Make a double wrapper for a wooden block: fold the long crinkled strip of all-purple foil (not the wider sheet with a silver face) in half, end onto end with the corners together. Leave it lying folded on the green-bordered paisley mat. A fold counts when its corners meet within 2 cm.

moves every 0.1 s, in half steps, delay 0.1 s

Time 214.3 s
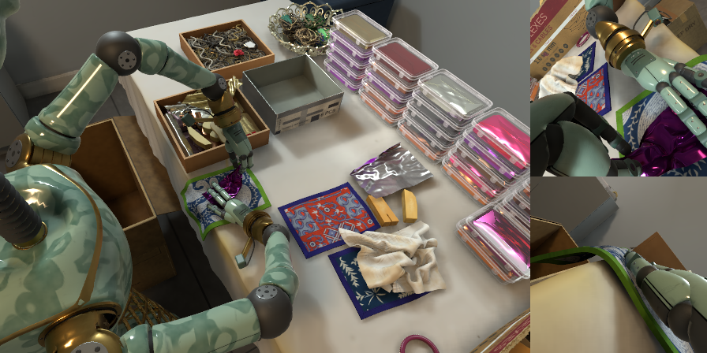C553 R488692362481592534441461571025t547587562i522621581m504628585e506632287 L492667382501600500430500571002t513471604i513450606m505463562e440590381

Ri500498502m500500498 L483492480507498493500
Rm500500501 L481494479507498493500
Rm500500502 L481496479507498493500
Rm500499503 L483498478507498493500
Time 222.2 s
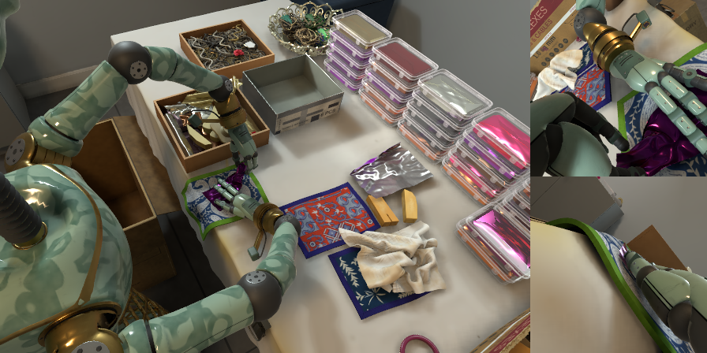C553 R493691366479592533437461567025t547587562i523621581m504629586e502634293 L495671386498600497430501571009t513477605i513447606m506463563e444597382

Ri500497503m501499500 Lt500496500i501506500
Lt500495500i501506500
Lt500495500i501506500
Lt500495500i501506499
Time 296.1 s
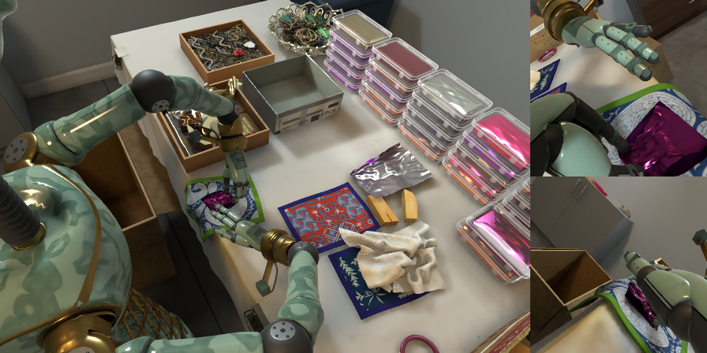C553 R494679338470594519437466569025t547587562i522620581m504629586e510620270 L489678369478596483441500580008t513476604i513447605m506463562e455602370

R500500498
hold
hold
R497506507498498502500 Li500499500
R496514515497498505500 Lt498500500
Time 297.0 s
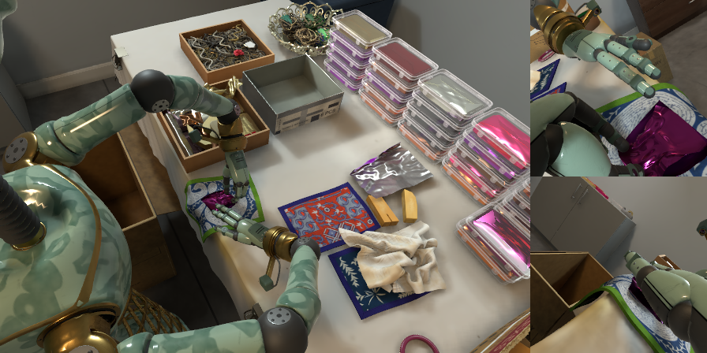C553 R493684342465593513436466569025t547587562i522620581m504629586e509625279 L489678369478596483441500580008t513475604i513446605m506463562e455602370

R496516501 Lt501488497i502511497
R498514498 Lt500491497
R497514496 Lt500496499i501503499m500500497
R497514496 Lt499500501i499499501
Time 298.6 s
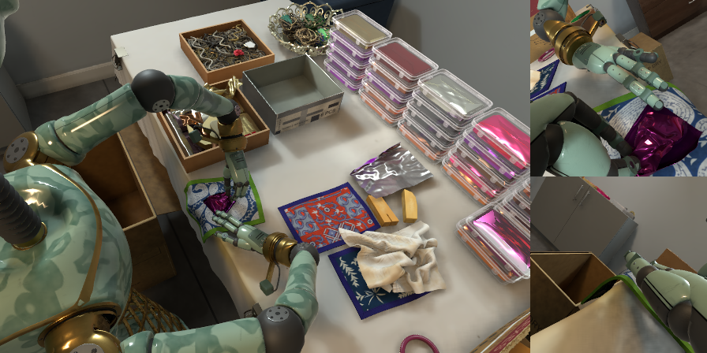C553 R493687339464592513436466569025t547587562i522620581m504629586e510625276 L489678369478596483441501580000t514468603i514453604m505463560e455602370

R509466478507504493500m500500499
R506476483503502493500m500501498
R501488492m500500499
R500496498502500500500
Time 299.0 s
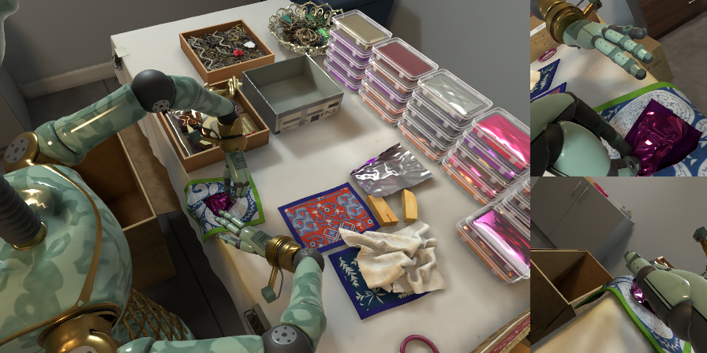C553 R496680335469594518436466569025t547587562i522620581m504629585e510620270 L489678369478596483441501580000t514469603i514453604m505463561e455602370

hold
R496500499500500500500m500500501
hold
R498500500
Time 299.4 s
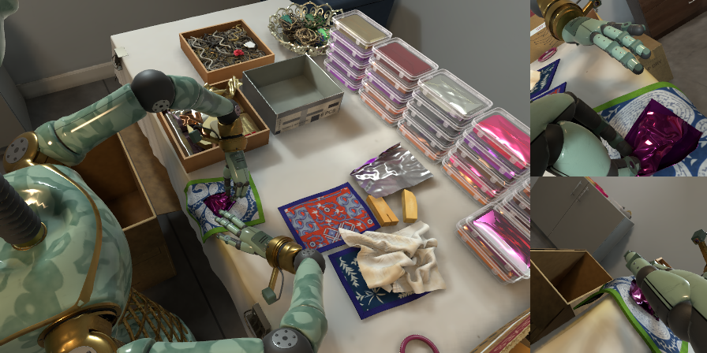C553 R496680335469593518436466569025t547587562i522620581m504630585e510620269 L489678369478596483441501580000t514469603i514453604m505463561e455602370

hold
Rm500501499
hold
Rm500501498 L496502499
hold
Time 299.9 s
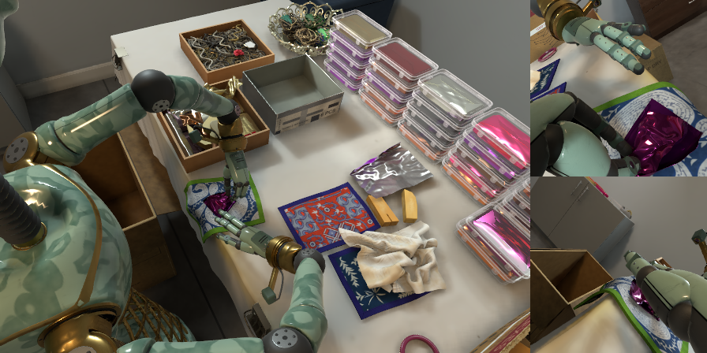C553 R496680335469593518436466569025t547587562i522620581m504630585e510620269 L489678369478596483441501580000t513469603i514452604m505463561e455602370

L496500499
Rm500501498 L496498499
Rm500501498 L496496499
Rm500501499 L498492498
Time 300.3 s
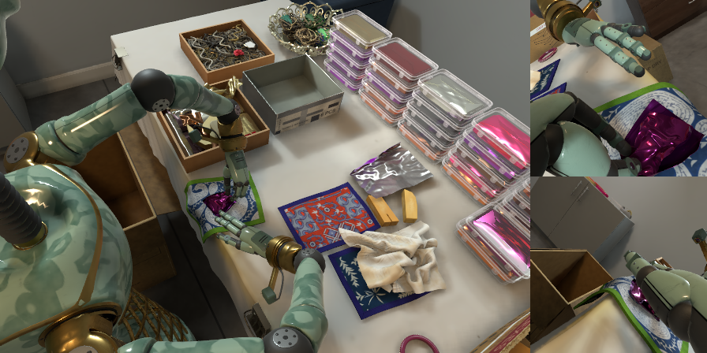C553 R496680335469593518436466569024t547587562i522620581m504627588e510620269 L488678369478596483441501581001t513470604i513451605m505463561e455602370

Rm500502497 L498490500
L498486500t500504500i500496500m500500502
L498484500
L503478508502500498500m500500501
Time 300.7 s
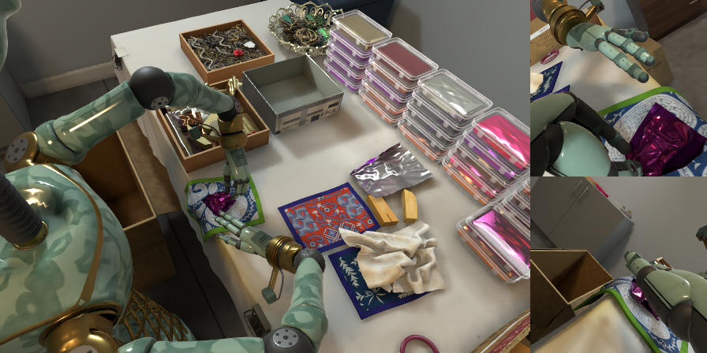C553 R496680335469593518436466569024t547587562i522620581m504627588e510620269 L489675370478596483441501581005t513474604i513448605m505463562e454600370

Rm500502497 L510474515503502495500
L515470520503504495500
L516468524503504495500
L513474520505502495500
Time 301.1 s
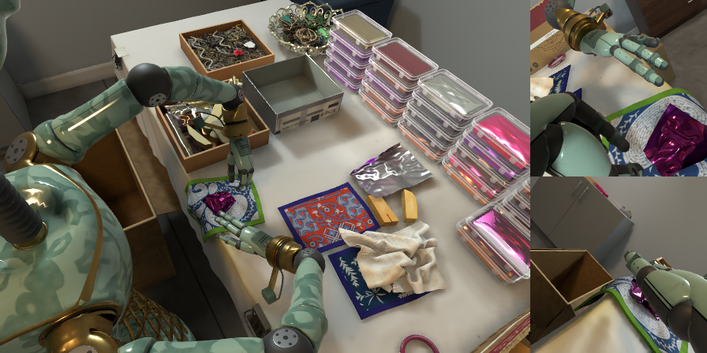C553 R496680335469593518436466569024t547587562i522620581m504627588e510620269 L492668374481597486443500582007t513475604i513447605m505463563e454599371

L508482515503502495500
L503490506
hold
hold
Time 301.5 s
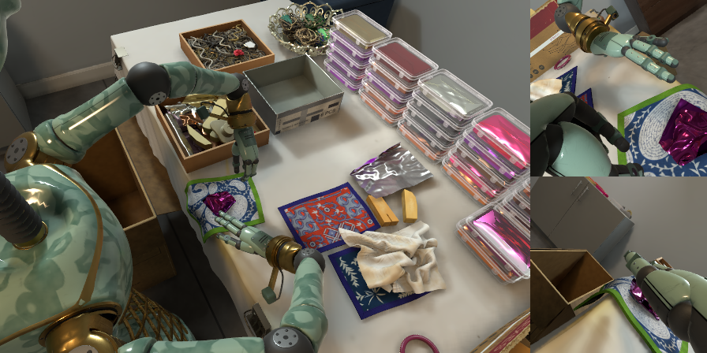C553 R496680335469593518436466569024t547587562i522620581m504627588e510620269 L494666376483598488443500582007t513475604i513447605m505463563e453600372

R503502510498500500500 L490504498502498502500
R509504521496500503500 L479510497505496505500
R513506534497498505500 L469518495509492509500
R516510542497496505500 L461522494512490512500e507488477
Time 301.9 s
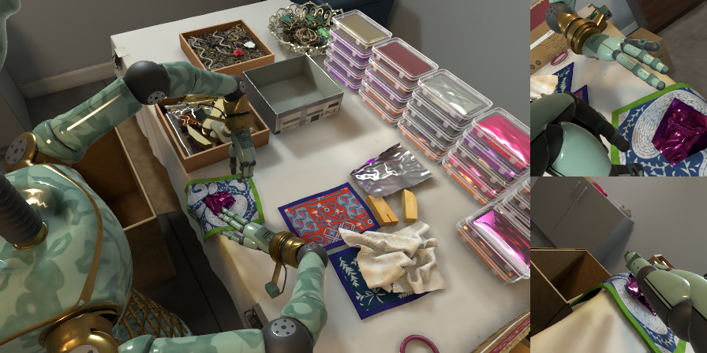C553 R498681340467593516437466569024t547587562i522620581m504627588e510623275 L490668376479597491441495580007t513475604i513447605m505463563e453597370

R516512542497498505500 L461520496510492513500
R514512538497500505500 L469520495508492511500
R508516529496500503500 L481518495505496507500
R501518520 L491516495
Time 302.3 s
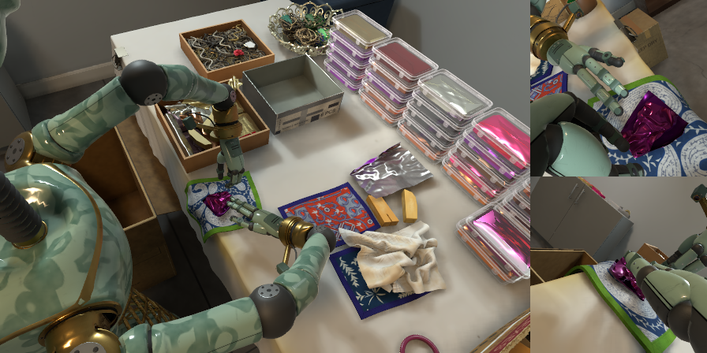C553 R502684348463592512437466569024t547587562i522620581m504627588e505630289 L484673375472596496437485576007t513475604i513447605m505463563e454595366

R500516512500500500500 L497516496
R499514506 L497514496
R496514503 L497510496
R493512497 L497510496
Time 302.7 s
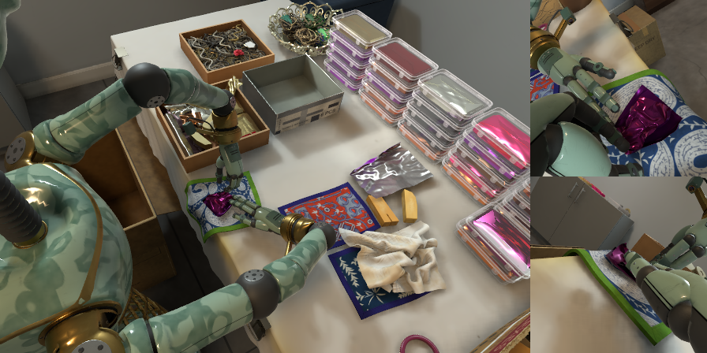C553 R502688351463592512437465569024t547587562i522620581m504627588e500636295 L484676375472596496437485577007t513475604i513447605m505463563e454597367

R495512495 L497510496
R495512495e464536532 L500508498
R491508493e482524517 L500506498
R491506493m499501498e503500495 L498506498i499499501
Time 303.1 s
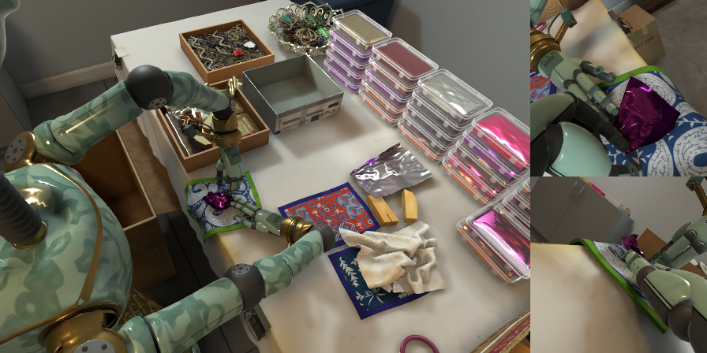C553 R502690351463592513437465569025t547587562i522620581m504629586e496641299 L484677375472596496437485577007t513475604i513447605m505463563e455598367

R493504493498500498500m499501498e506496489
Rm499501497e501498496
R493500495
Rm500500498 Li499497500
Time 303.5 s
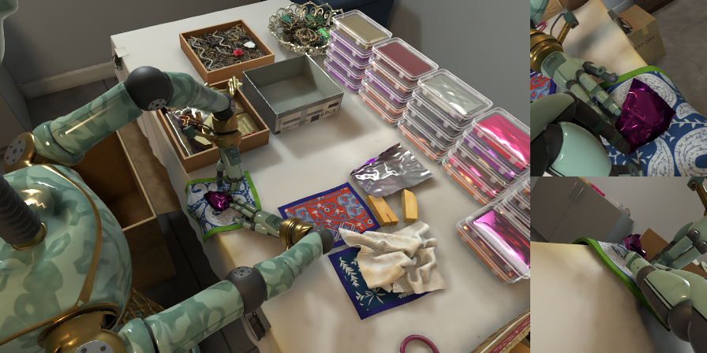C553 R502691351463592513437465569026t547587562i522620581m503631584e497640298 L484678375472596496437485577006t513475604i513448605m505463563e455598367

Rm501500498
Rm501500498 Li499496501
R495500495m501499498e487510510 Li499496501
R495498493m501500497e484516515
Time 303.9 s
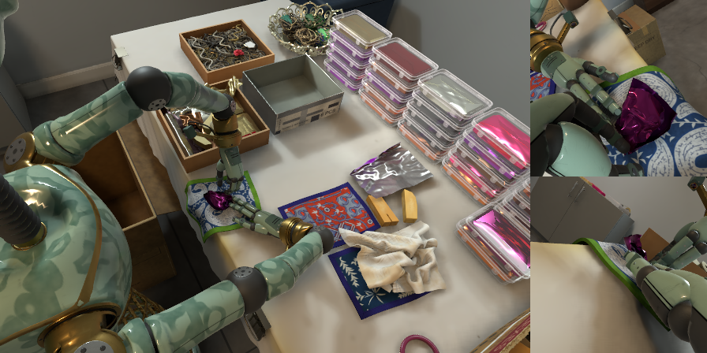C553 R502691351463592512437465569026t547587562i522620581m504631583e497641299 L484678375472596495437485577006t513475604i513448605m505463563e455598367

R497498492e493506505 Li499496501
R497498490m500498500e509500493 Li499495501
Rm500498504e507500493
R497498494500500500500
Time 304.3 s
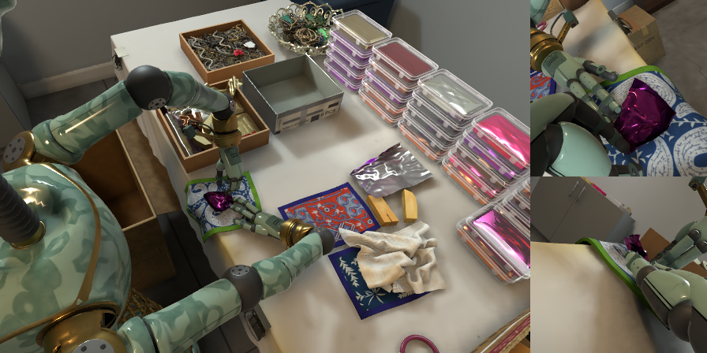C553 R502691350463592512437465569026t547587562i522621581m504630582e496641299 L484678375472596495437485577007t513475604i513447605m505463563e455598367

R495498495m500498504
Rm499497505
Li499495501
hold
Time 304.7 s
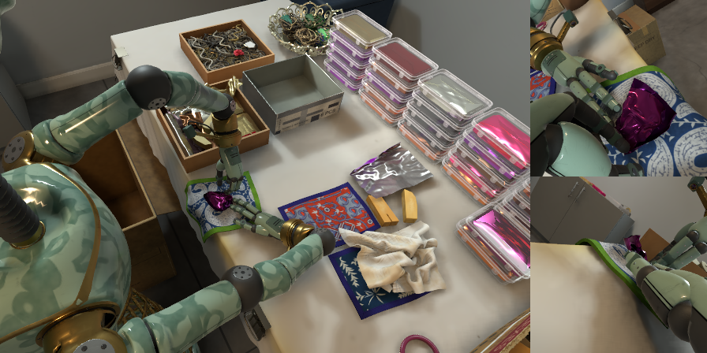C553 R502691350463592512437465569026t547587562i522621581m504630584e496641299 L484678375472596495437485577007t513475604i513447605m505463563e455598367

R493498495 Li499494501
hold
Rm500497504 L496504501
L494504503
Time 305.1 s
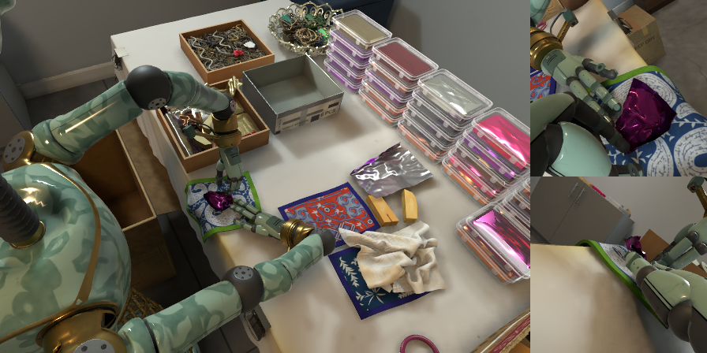C553 R502691350462592512437465569026t547587562i522621581m503630584e496641299 L484678375472596495437485577007t513475604i513447605m505463563e455598368

Rm500496504 L493504505
Rm500498503 L491504505
Rm500497503 L491506507
Rm500496504 L491506507
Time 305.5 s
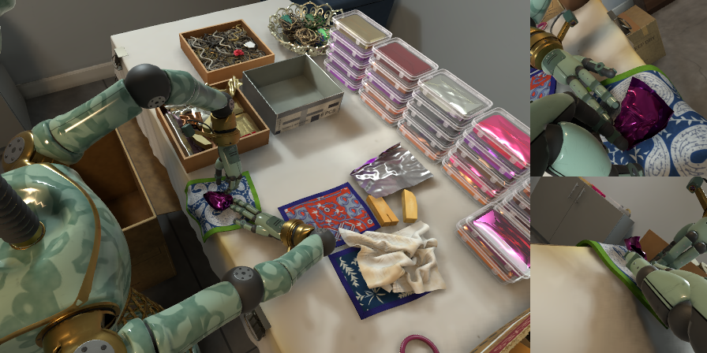C553 R502691350462592512437465569026t547587562i522621581m503630585e496641299 L483677376472596495437486577009t513475604i513443606m505463563e454598368

L489506508i499499500
Rm501495505 L491508507i499501500
L491508505
Li500504499
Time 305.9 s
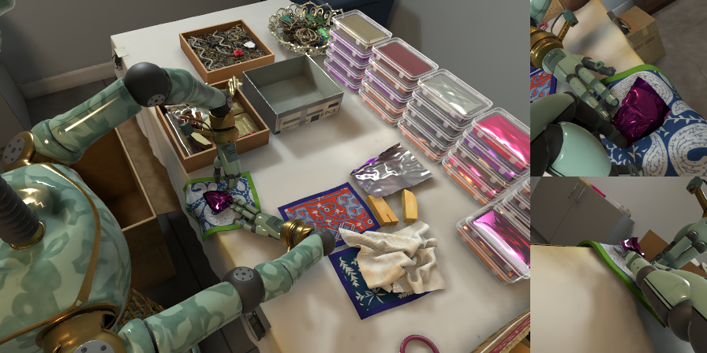C553 R502691350462592512437465569025t547587562i522621581m503629585e496641298 L482677377473596495437486577010t513475604i512441606m505463563e454598369

Li500505499
Rm501495505 Li500506499
Li500506499
Rm501495506 Li501506499
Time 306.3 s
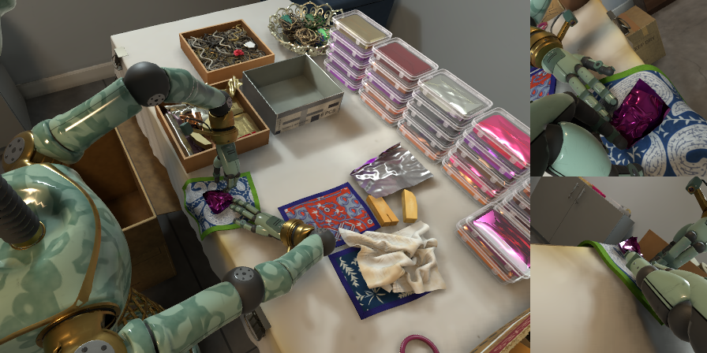C553 R502691350462592512437465569025t547587562i522621581m504629585e496641298 L482677377472596495437486577009t513475604i512443606m505463563e454598369

L494506503i501506499
Li500506499
hold
Rm500494506
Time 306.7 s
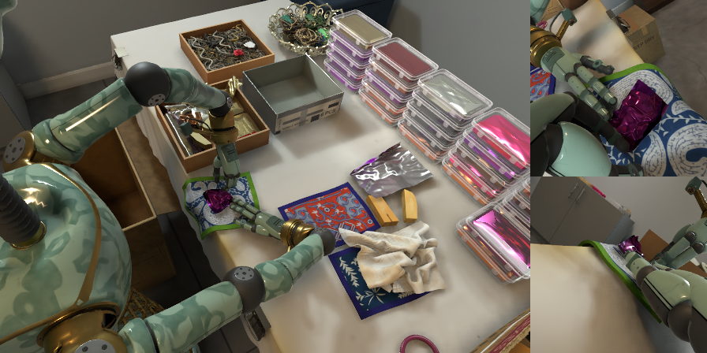C553 R502691350462592512437465569025t547587562i522621581m504629585e496641298 L482678377472596495437486577007t513475604i513448605m505463562e454598369

Li500502500
Rm499494506
Li500501500
Li499500500
L494504501
L494504503i500499500
L492504503
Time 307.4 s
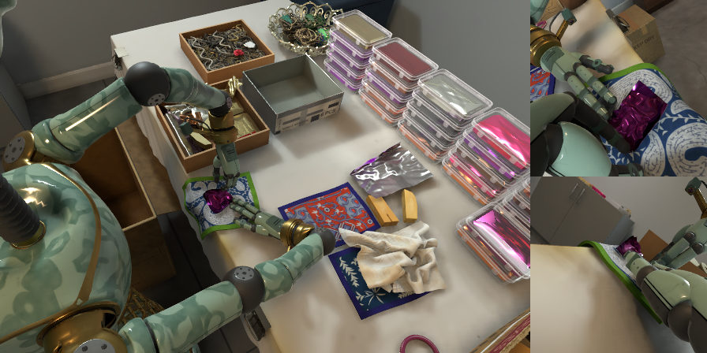C553 R502691350462592512437465569025t547587562i522621581m504629585e497641298 L482678377472596495437486577006t513475604i513448605m505463562e454598369

Rm499494507 L491504505
Re495504507 L491504507
L491504507i500501500
L491506507i499501500
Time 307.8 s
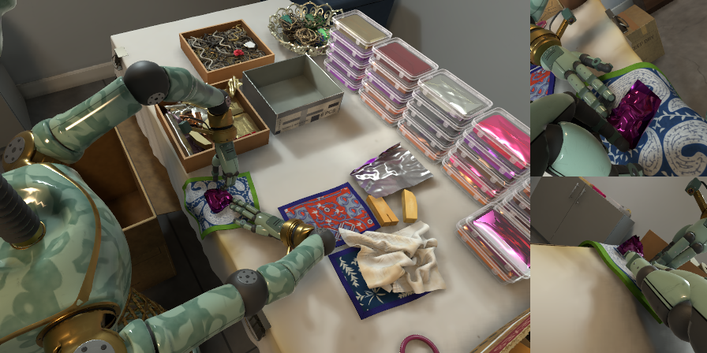C553 R502690350462592513437465569025t547587562i522621581m504629586e497641298 L481677378472596495437486577008t513475604i513446605m505463563e454597370

L491506505
L491506505
Li500503499
Li500504499
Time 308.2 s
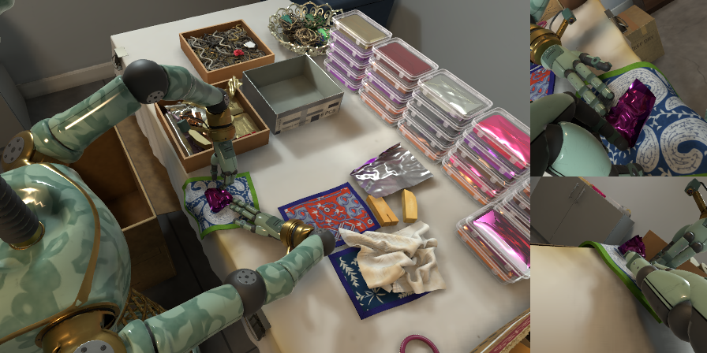C553 R502691350462592513437465569025t547587562i522621581m503629585e497641297 L480677379472596495437486577008t513475604i512444606m505463563e453597371

Rm500493507 Li500504499
L494506503i500504500
hold
hold
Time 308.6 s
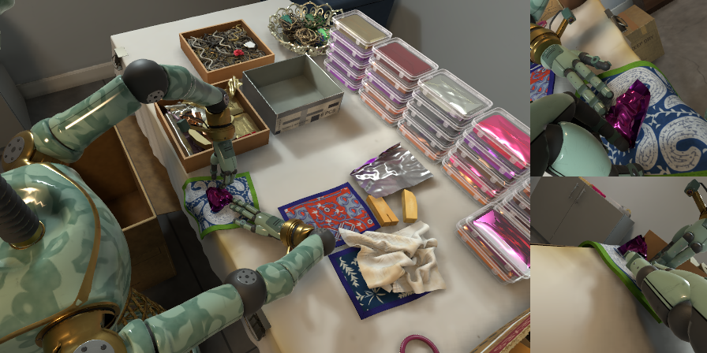C553 R502690350462592513437465569025t547587562i522621581m503629585e497641297 L480677379472596495437486577008t513475604i512445606m505463563e453597371

R495500497e507496493 Li500504499
R495496495e517490479 Li500504499
R495492495497502496500m501493506
R493488495
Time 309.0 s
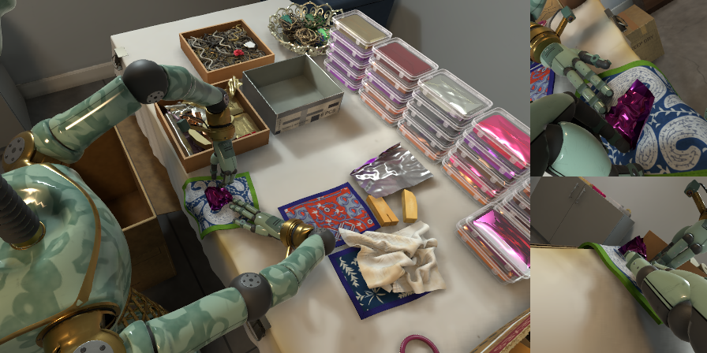C553 R502690350463592512437466569024t547587562i522621581m503627587e501638293 L480678380472596495437486577006t513475604i513448605m505463563e453598371

R492486489499500496500
R492484485501500496500
R491480481502502498500m501500500 Li499500500
R492476477504502497500m500505496 Li500498500
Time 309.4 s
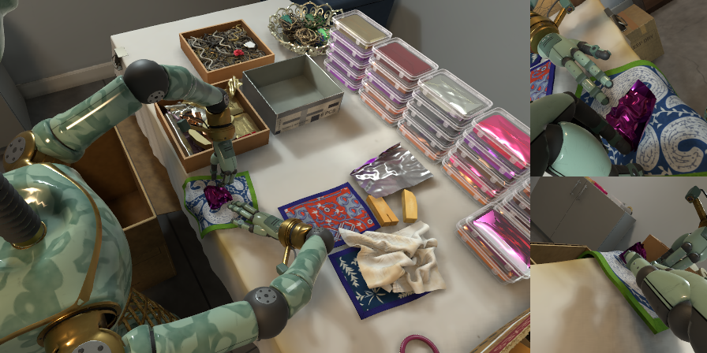C553 R501686347465593513436467570022t547587562i522621581m504622591e506633285 L480678380472596495437485577006t513475604i513450605m505463563e453598371

R490474473503502495500m500506495 Li499498500
R485474470503502495500 Li499497500
R481474466
R477476465502500498500m499501499 Li499496501
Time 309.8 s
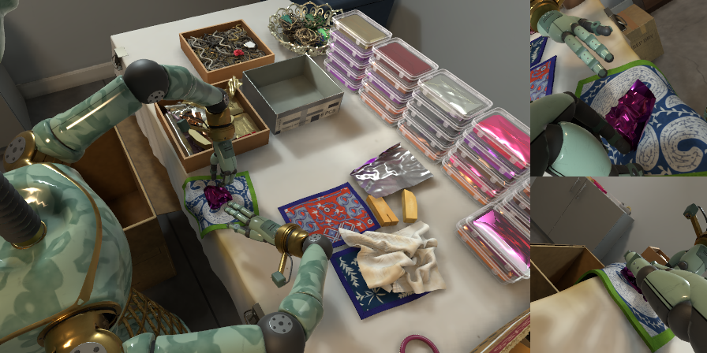C553 R499681341468594516437467570025t547587562i522621581m504628586e510627274 L480678380472596495437485577006t513475604i513449604m505463563e453597371

R478480473502500498500
R483486482502500500500 Li499496501
R491494491 Li499495501
R495500497500500500500
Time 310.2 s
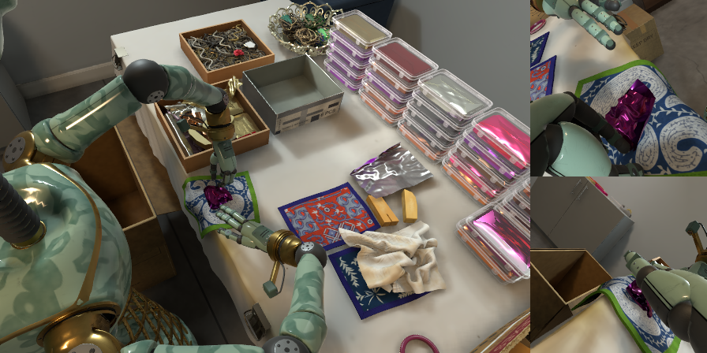C553 R496678337470594517436467570025t547587562i522621581m503629586e510624267 L480678380472596496437485577006t513475604i513448605m505463563e453598371

hold
Li499494501
R496500501 Li499494502
R493504509
R491510520498498502500 Li499494502
R489518532495498505500 Li499493501
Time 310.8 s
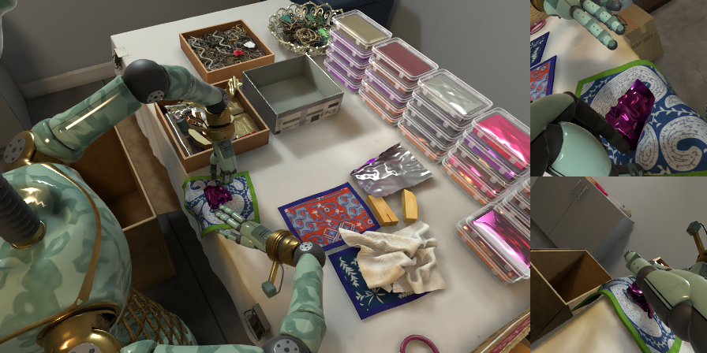C553 R495678338469594517436467570025t547587562i522621581m503629586e510625270 L480678380472596496437485577006t513475604i513448605m505463563e453597371

R486522539495498505500
R485522535497498505500
R488520528497498505500 Li499492501
R492520515 Li498492502
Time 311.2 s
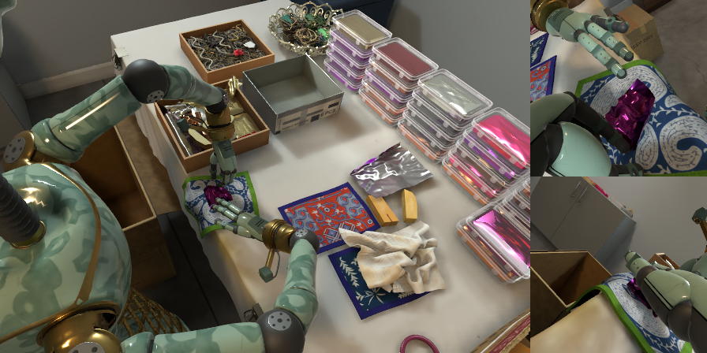C553 R493683346465593513436467570025t547587562i522621581m503629586e508630280 L480678380472596496437485577007t513475604i513448605m505463563e453598371

R497518505498500502500
R500516498
R500514498
R498512498
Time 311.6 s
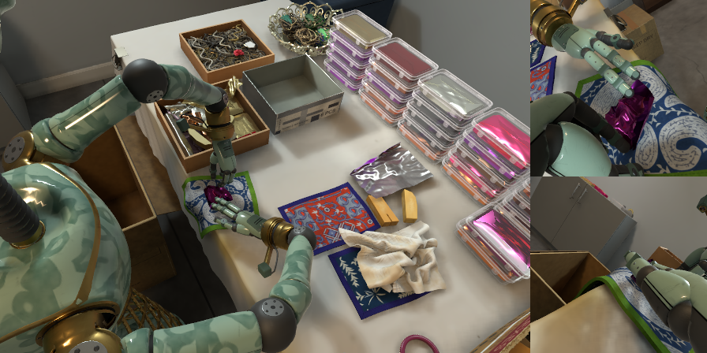C553 R492687347463592511437466570025t547587562i522621581m503629586e507632283 L480677380472596496437485577007t513475604i513447606m505463563e453597371

R499512496 Li499491501
R499514496
R497512496
R497510496 Li498491501
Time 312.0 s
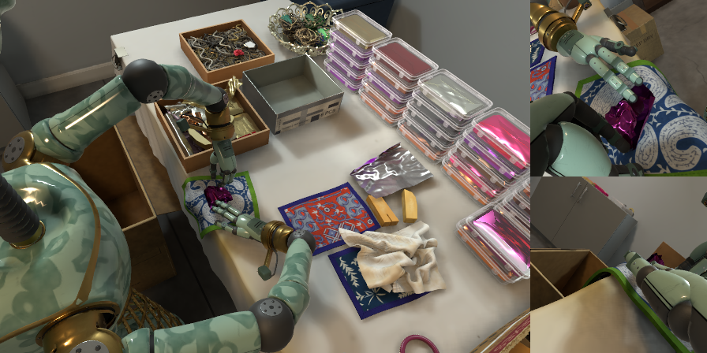C553 R492690347463592511437466570025t547587562i522621581m503629585e507634283 L480678380472596495437485577007t513475604i513447605m505463563e453598371

R499508496
hold
Rm500497503
Rm500496504
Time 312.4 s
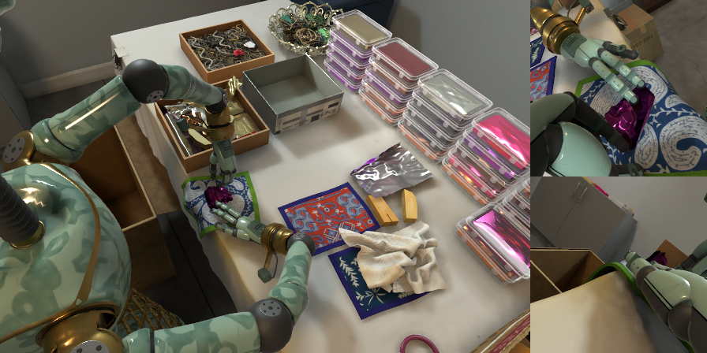C553 R492691347463592512437466570026t547587562i522621581m504631583e506635283 L480677380472596496437485577007t513475604i513446605m505463563e453598371

Rm500496505
R498502498498498500500m500495505
R498500498496498503500m500495506
R497500496493498505500m500494506
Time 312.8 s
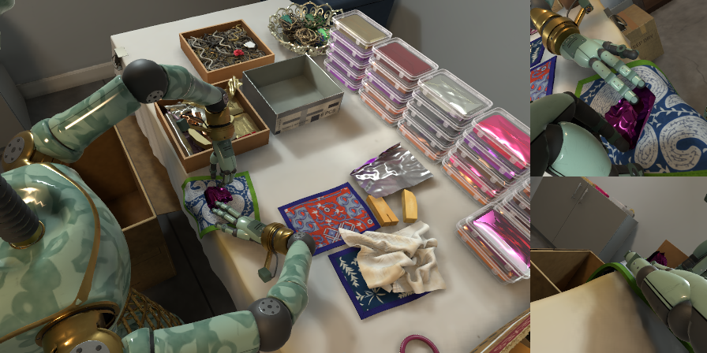C553 R492691347462592511437466570026t547587562i522621581m504631583e506635284 L480678380472596495437485577007t513475604i513446605m505463563e453598371

R497502492493496505500m500494507
R497502490495496505500
R497502490494498503500
R497502490m502493508
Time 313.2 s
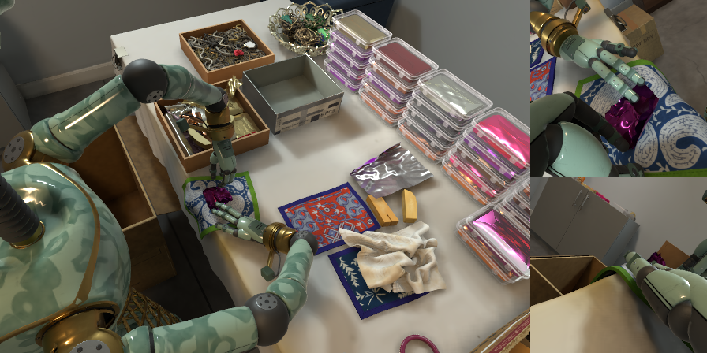C553 R492691346458591506437466570026t547587562i522621581m502631583e505636285 L480677380472596495437486577007t513475604i513446605m505463563e453598371

R494502489
R494502489m502492509
R496502488498498498500m502492509
R496504488m502492509
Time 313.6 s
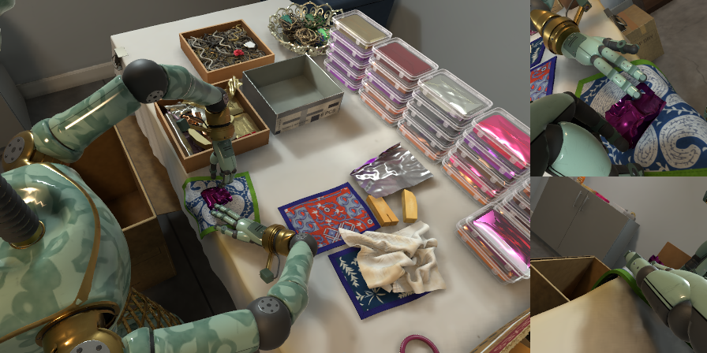C553 R491690344458590506437466570026t547587562i522621581m503630584e506635284 L480677380472596495437486577008t513475604i513446605m505463563e453598371

R495504491m503491509
R495504493498498500500
Rm503491510 Li499493501
R497504494m502491509
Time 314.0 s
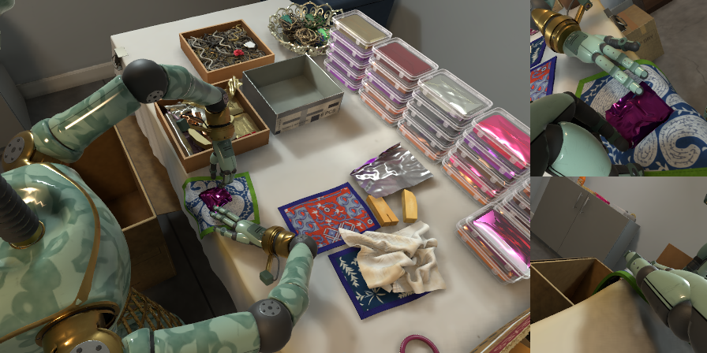C553 R491690343457590506437465570026t547587562i522621581m504630585e506635283 L480677380472596495437486577008t513475604i513445605m505463563e453598371

Li499494501
Rm502490509
hold
R497504496m502491509 L498504498
R497502496 L498502498
R497500496m501491510 L497500496i499495501
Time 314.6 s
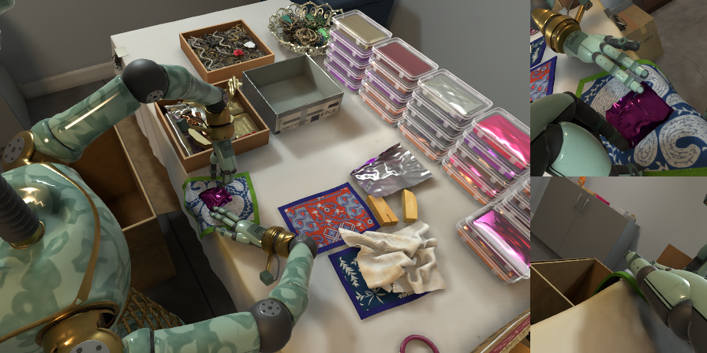C553 R491690343457590506437465570025t547587562i522621581m504629585e506635283 L480677380472596495437486577008t513475604i513445605m505463563e453597371

R498498498m501491509 L497498496
R498496498 L499494496i499497501
R498494498 L498490498i499498501
R499490496499500496500m499494506 L498484498i500501500
